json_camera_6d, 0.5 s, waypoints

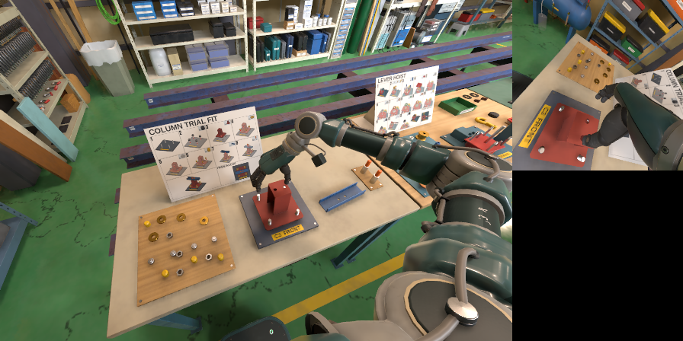R 52 44 633, 3 68 74, -98 18 -12, 80, tips 15 -1 124, 23 94 126, 6 94 125, -10 40 67, -22 40 59. Base. Head -20 49. Camera 1556, 0 -65 -76
{"arm": {"position": [0.052, 0.044, 0.633], "rotation": [0.217, 0.714, -0.666, -0.976, 0.182, -0.123], "gripper": 0.080, "thumb": [0.015, -0.001, 0.124], "index": [0.023, 0.094, 0.126], "middle": [0.006, 0.094, 0.125], "ring": [-0.010, 0.040, 0.067], "little": [-0.022, 0.040, 0.059]}, "base": [0.000, 0.000, 0.000], "head": [-0.349, 0.859]}

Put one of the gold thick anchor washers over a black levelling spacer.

{"arm": {"position": [0.032, 0.045, 0.627], "rotation": [0.151, 0.713, -0.685, -0.988, 0.131, -0.081], "gripper": 0.081, "thumb": [0.015, -0.002, 0.124], "index": [0.024, 0.094, 0.126], "middle": [0.006, 0.095, 0.125], "ring": [-0.010, 0.040, 0.066], "little": [-0.022, 0.040, 0.060]}, "base": [0.000, 0.000, 0.000], "head": [-0.349, 0.859]}
